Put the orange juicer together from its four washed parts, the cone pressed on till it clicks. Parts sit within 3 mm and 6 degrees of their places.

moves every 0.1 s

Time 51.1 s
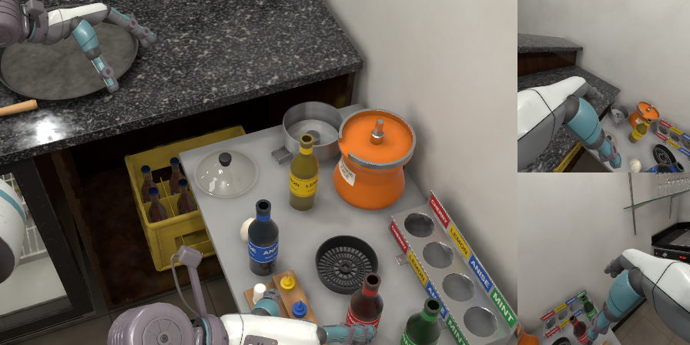C551 R517710360544566561586487451119t521486652i530630654m506630655e490740246 L435719500568568473462501407119t521513652i530370654m506370654e287741479

hold
L503502502t500497501i500503501m500504500
L508505505t500493501i500507501m500507500
L518512510500499501500t500490501i500510501m500510500
L528519515500497501500t500489500i500511500m500511500
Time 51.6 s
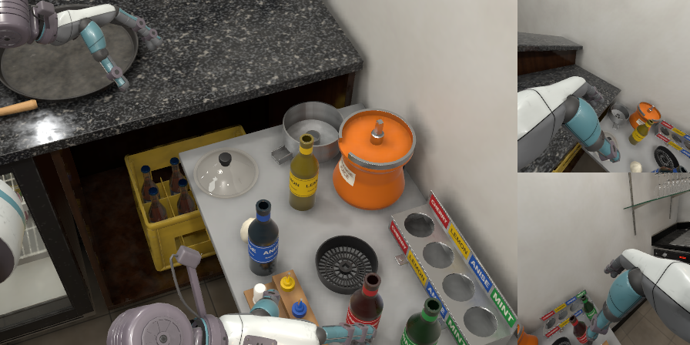C551 R517710360544566561586487451119t521486652i530630654m506630655e491740246 L440722503568569473463500407106t522505653i530380655m506378654e289741481

L537526517500497501500t500490500i500510500m500511500
L542531516501497501500t500490500i500510500m500511500
L545535512501496502500t500489500i500510500m500511500e529490530
L546537508501496502500t500488500i500510500m500511500e534489531
L547537505501496501500t500488500i500511500m500511500e535491530
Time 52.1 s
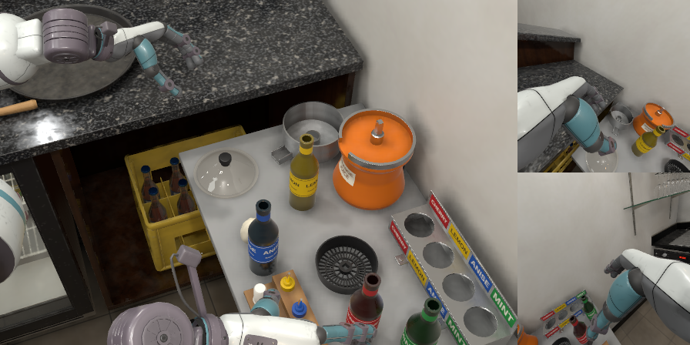C551 R517710360544566561586487451119t521486652i530630654m506630655e491739246 L462739509567571477468500405073t522489653i530396655m506396654e303736495

L547537505501496501500t500489500i500511500m500511500e539492530
L546537505501496501500t500490500i500511500m500511500e541491528
L546539504500496502500t500491500i500511500m500512500e545492528
L547537504501496501500t500491500i500511500m500512500e547490527
L547539505501496501500t500491500i500506500m500505500e549487526
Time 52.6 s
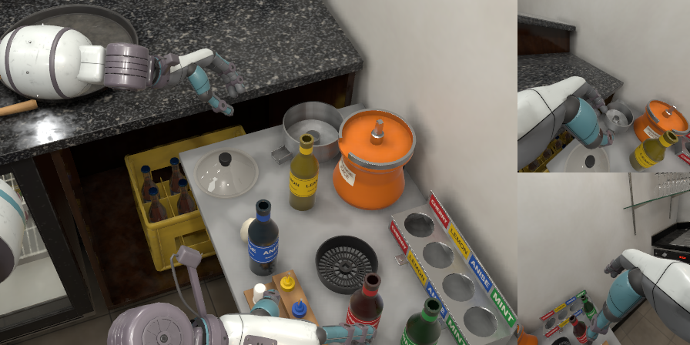C551 R517710360544566560586487451119t521486652i530630654m506630655e490740246 L485758512567572482474500404041t522474653i530413655m506413655e324732510

L547537505501496501500t500492500i500506500m500505500
L546537505500496502500t500497499i500505499m500503499
L546536504500496502500t501484496i500515497m500509498
L546537504501496501500t500499500i500501500m500501500
L545536504501497501500t500495499i500503499m500501500
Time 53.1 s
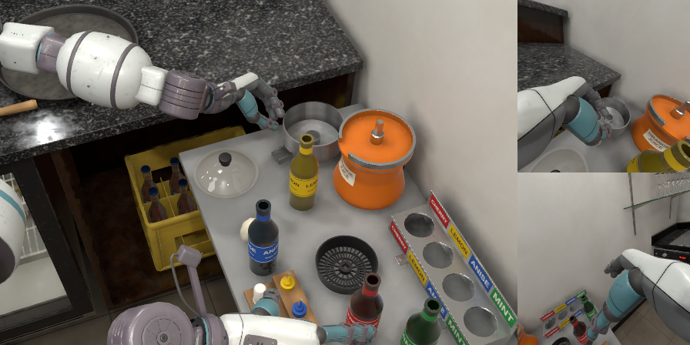C551 R517710361544566560586487451119t521486652i530630654m506630655e491740247 L506776514566574485479500402019t522461651i530424653m506420653e352725520

L541533504501497501500t499506502i500493501m500497501
L533526504501497501500
L522517503
L512509501
L504503500500499500500
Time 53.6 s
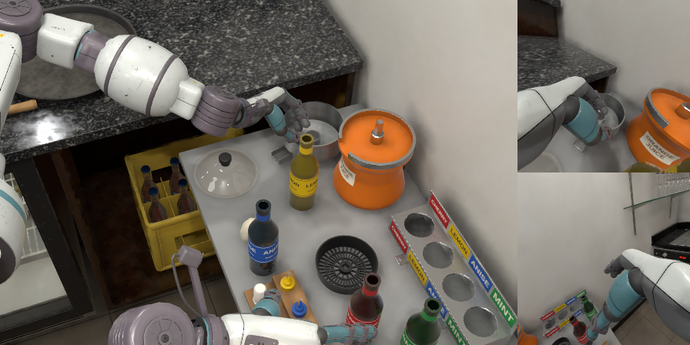C551 R517710361544566561586487451119t521486652i530630654m506630655e491740247 L521788516565575488482500402029t521467653i530417654m506417654e372718523

hold
hold
hold
L501504500
L502508499
L505515498
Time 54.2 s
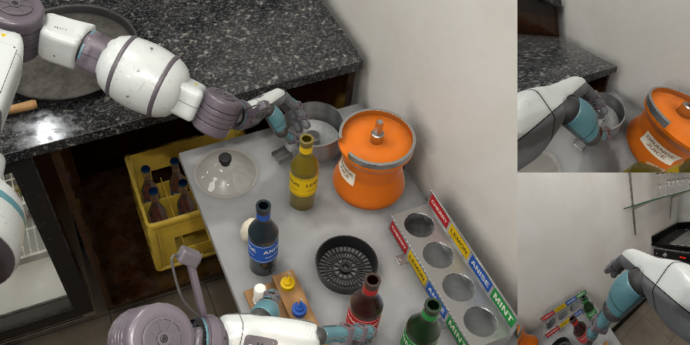C551 R517710360544566561586487451119t521486652i530630654m506630655e491740247 L521789516565575489483500402029t521467653i530417654m506417654e373718523

L507519497
L508522497
L507522498
L506518499
L504515499
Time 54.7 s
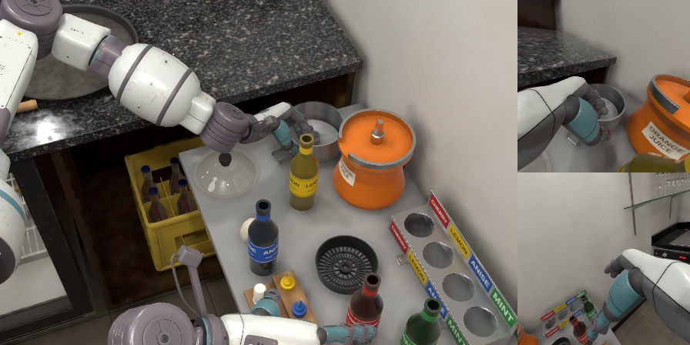C551 R517710360544566561586487451119t521486652i530630654m506630655e491740247 L524799515565575489483500402029t521467653i530417654m506417654e382716523

L503510499
L502506500
hold
L500501500
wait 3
Lt500496500i500502500m500503500
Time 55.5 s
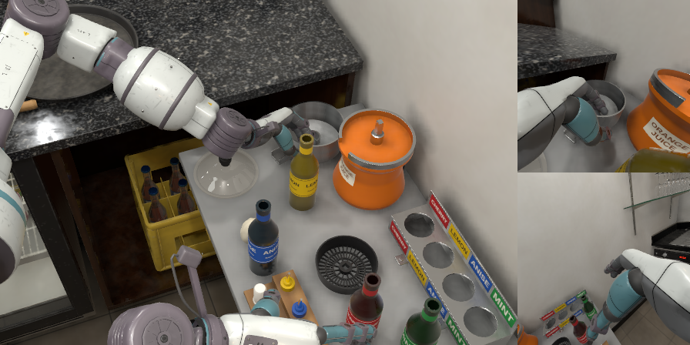C551 R517710360544566561586487451119t521486652i530630654m506630655e491740247 L525802515565575489483500402029t521467653i530417654m506417654e385715523

Lt500495500i500504500m500504500
Lt500495500m500505500
Lt500495500i500504500m500505500
Lt500496500i500504500m500505500
Lt500496500m500505500
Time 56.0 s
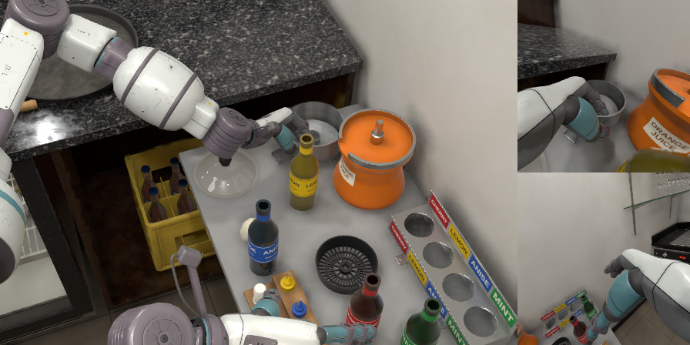C551 R517710360544566561586487451119t521486652i530630654m506630655e491740247 L525802515565575489483500402015t521459653i530423654m506425654e385715523

Lt500496500i500504500m500505500
Lt500496500i500504500m500505500
Lt500496500i500504500m500505500
Lt500498500i500504500m500505500
Lt500501500i500504500m500505500
